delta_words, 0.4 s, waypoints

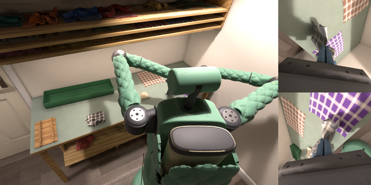R 496 907 1152, -49 85 21, 77 53 -35, 2. L 383 906 1099, 14 85 51, 21 -53 82, 2. Base. Camera 1045, 3 68 74, 100 -4 0

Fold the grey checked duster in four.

R up 1 near 2 tipaway 1 ccw 15 tipleft 4 open 2 L right 8 up 1 away 3 tipaway 4 cw 15 tipright 1 open 2 B500500500
